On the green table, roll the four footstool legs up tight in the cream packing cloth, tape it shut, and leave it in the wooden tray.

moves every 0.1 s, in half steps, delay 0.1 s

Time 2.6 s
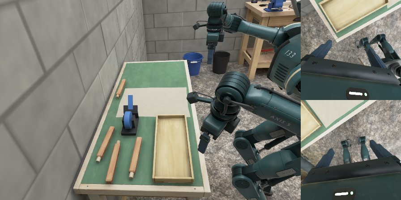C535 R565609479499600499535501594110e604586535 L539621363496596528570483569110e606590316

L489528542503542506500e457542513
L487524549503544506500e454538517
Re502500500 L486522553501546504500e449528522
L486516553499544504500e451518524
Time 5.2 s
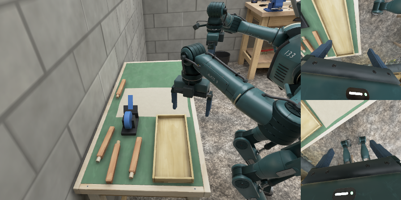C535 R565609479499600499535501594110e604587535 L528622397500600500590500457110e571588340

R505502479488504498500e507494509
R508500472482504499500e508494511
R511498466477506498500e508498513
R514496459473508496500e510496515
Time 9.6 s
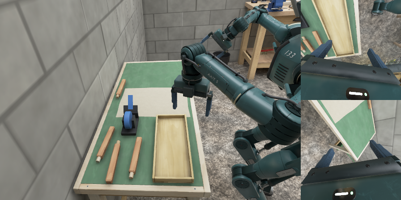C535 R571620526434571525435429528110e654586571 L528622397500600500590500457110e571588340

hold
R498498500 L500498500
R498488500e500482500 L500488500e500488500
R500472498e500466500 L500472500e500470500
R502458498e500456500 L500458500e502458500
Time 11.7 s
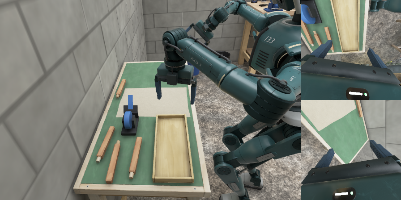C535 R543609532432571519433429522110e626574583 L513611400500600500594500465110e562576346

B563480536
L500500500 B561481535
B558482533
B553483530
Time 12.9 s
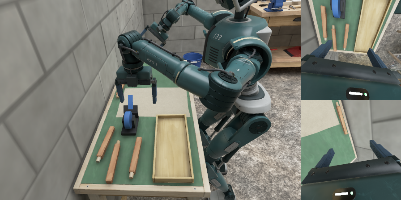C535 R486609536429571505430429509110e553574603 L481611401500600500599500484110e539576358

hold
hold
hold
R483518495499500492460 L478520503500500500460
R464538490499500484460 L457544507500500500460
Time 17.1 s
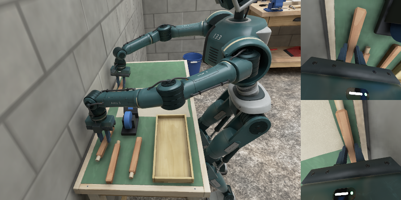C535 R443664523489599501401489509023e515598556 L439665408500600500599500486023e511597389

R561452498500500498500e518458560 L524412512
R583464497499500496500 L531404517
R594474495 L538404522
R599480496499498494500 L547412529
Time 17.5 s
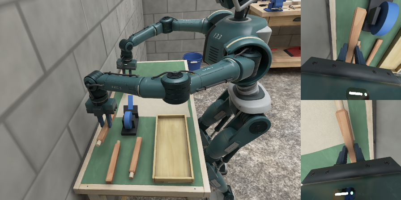C535 R456655522490599501401490509023e518590567 L444645411499600500599501486023e513587383

R601478496 L558420535500498500500
R594480495e530482546 L569442542
R588482496499500496500e528480538 L581462548500498498500e524478472
R570486497 L587482553500498498500
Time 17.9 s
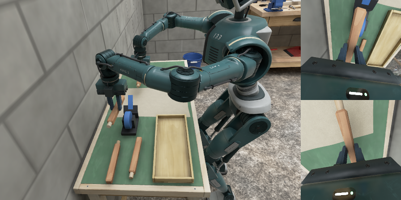C535 R477650521491600501401491508023e525586580 L458630419499600500599501486023e518581376

R548490498499500496500 L590494555
R524496498 L590500555502496498500
L590502557
R502500500 L592502558500498500500e504494497
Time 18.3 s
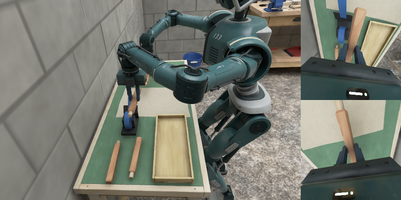C535 R485649521493600501401493509023e528584584 L477628431500600500599500489023e522579372

L590502557500498500500e500488502
L590506557e495492507
L590516555502498498500e490494514
L581534552e483506519
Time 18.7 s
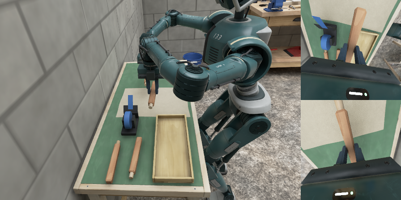C535 R486649521494600501401494509023e528584584 L497629443499600500599501490023e523577372

L574554547500498500500e477516524
L561570539e476522526
L552576532
L538566522
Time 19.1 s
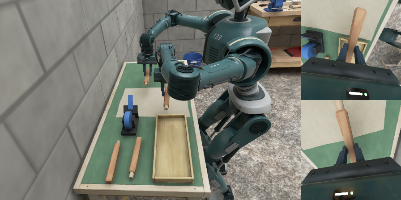C535 R486649521494600501401494509023e528584584 L512641452499600499600501491023e518580377

L527550516
L514526510
hold
hold
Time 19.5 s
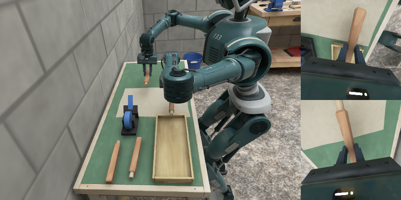C535 R486649521494600501401494509023e528584584 L516650455500600500600500491023e515585381

hold
R513508478
R527516453
R540524431
R546528422
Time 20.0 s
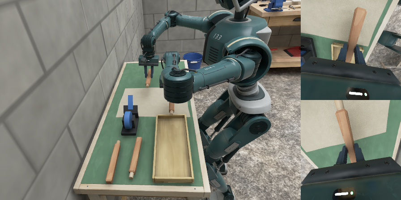C535 R488650516494600501401494509023e527585582 L516650455500600500600500491023e515585381

R550532417e467508446
R551532415
R549530415
R548530419
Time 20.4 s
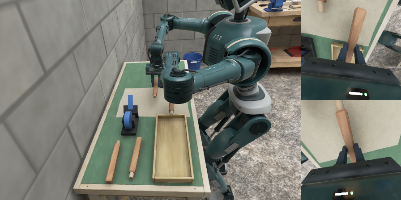C535 R498657499493600501401493509023e519588570 L516650455500600500600500491023e515585381

R535532442
R523532464
R511528482498500498500
R503522493
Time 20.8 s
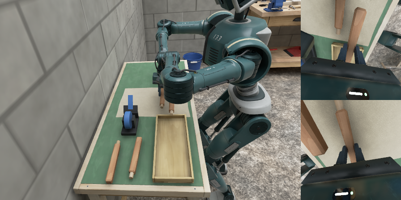C535 R506664486493600501401493509023e515592559 L516650455500600500600500491023e515585381

R500512500
R500504502500500500515
R500500502500500500508
hold
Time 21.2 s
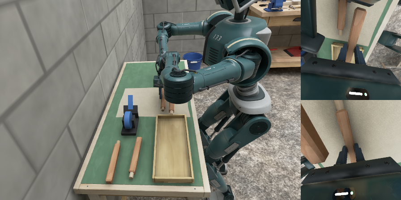C535 R507667485494600500401494509027e515595558 L516650455500600500600500491023e515585381

R498500500
hold
hold
hold
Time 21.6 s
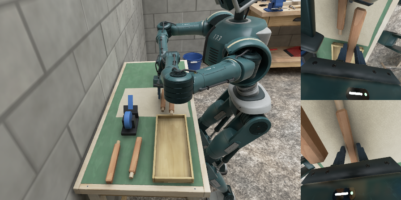C535 R506667485494600500401494509031e515595558 L516650455500600500600500491023e515585380

hold
R502486500
R502472500
R498462502
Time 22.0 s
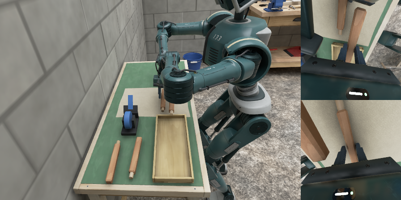C535 R507666485494600500401494509031e515594558 L516650455500600500600500491023e515585380

R493458507 L498500502
R470458527 L485506523
R445462547502500498500e514470540 L471514545
R431464560 L456520568e464508566
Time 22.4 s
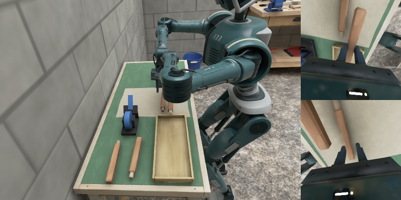C535 R502656489494600500401494508031e516590561 L514651458500600500600500491023e514585382

R427464562500500498497 L448522579e463508583
R427466562500500498500e516492538 L447524585e469514586
R429468562500500498500e515500530 L447526585e473518585
R427466564500500498500e512494522 L450528579e478520580
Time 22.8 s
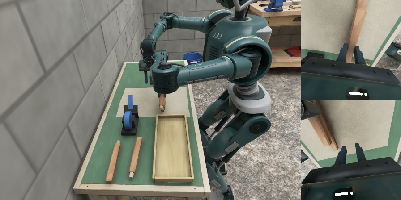C535 R487649502496600500400496508028e519585569 L504656475501600499600499491023e507588399

R429464562500500498500e508488515 L460528565e486518567
R429466562502500498500e505488507 L476538540
R429468562502500498500 L488544516
R431468560 L496540503
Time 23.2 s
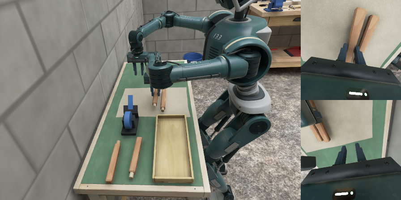C535 R472641516499600500400499508028e521583573 L497663486500600500600500491023e504592413

R437470552500500498500 L500528500
R452476542
R468484527 L500504498
R484494515
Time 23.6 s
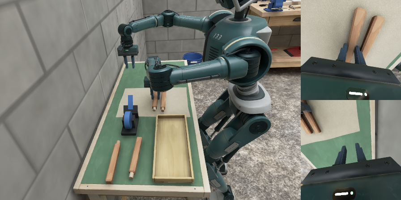C535 R460636526500600499400500508028e520582571 L496667487500600500600500491023e504595414

R493498505 L500504498500498500514
L500504500500498500508
hold
hold
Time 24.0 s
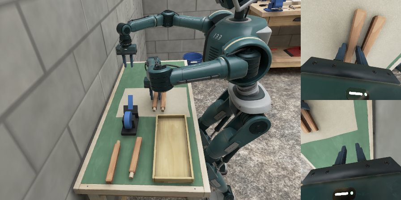C535 R459635527500600500400500508028e520582571 L496668487500600500600500492031e504596414

hold
hold
L501468496
L500442486
L500448451500502500500
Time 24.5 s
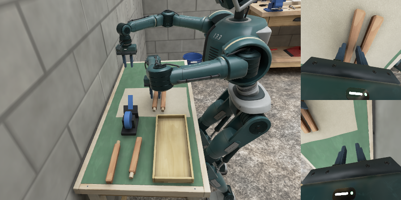C535 R459635527500600500400500508028e520582571 L496664486500600500600500492031e504595413

L498474413
L497488389e526484397
Re500500500 L498494385500502498513e536484395
L498494387
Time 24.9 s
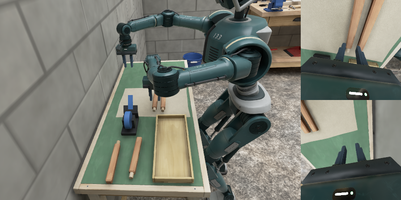C535 R459635527500600500400500508028e520581571 L496658467499600501600501491031e507590397

L496494387
L492494386
L486494389
L479494392500502498500
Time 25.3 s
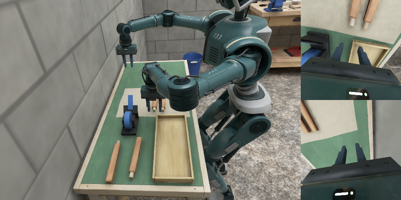C535 R459635527500600500400500508028e520582571 L494657443500600500600500490044e518588375

R500500500 L473494393
L465494394e553494453
L459494395e545492464
L457494395500502500500
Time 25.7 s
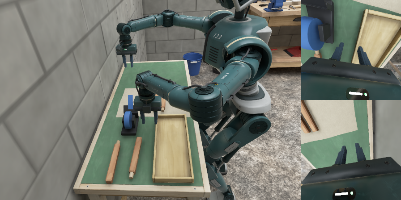C535 R459635527500600500400500508028e520582571 L487655420500600500599500489044e531588362

L457494395
L455494398
L459496407
L468496424
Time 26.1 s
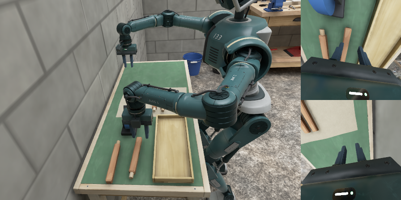C535 R459635527500600500400500508028e520582571 L478654398500600501599500488044e539588356

L477496447
L488498474498502500500
hold
hold
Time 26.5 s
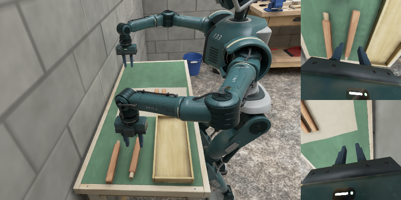C535 R459635527500600500400500508028e520582571 L474654388500600500599500488044e541589355

hold
hold
L498524502500498500500
L498546502e492508503
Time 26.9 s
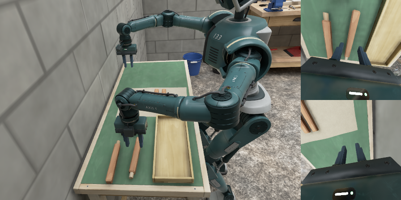C535 R459635527500600500400500508028e520582571 L474654388500600500599500488044e541589355

L498556500500498500500e489510506
L498552500e491510506
L498542500
L500530500
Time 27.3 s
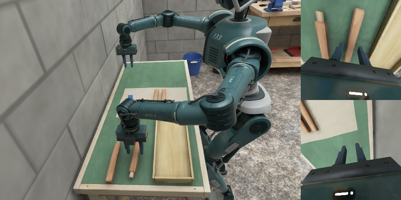C535 R459635527500600500400500508028e520582571 L473664388500600500599500489044e539591356

L500516500
hold
hold
L500500500500500500460
L500500500500500500460
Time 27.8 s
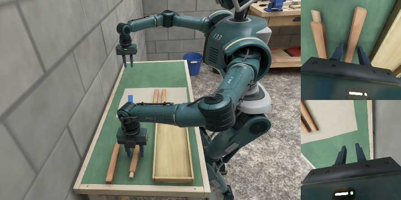C535 R459635527500600500400500508028e520582571 L473668388500600500599500489044e538592357

L500500500500500500460
hold
hold
hold
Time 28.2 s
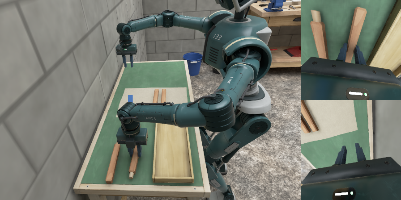C535 R459635527500600500400500508028e520582571 L473668388500600500599500489023e538592357

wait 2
L500472502
L505446507
L521442533500498500500
L540460558
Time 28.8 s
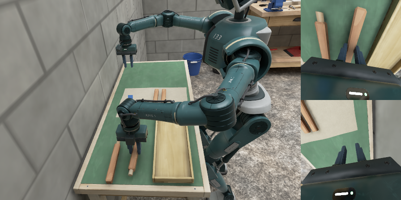C535 R459635527500600500400500508028e520582571 L474663389499600500599500489023e539590356

L550476575
L556484584e496492503
L557488588e487492508
L557490588500498500500e480490513
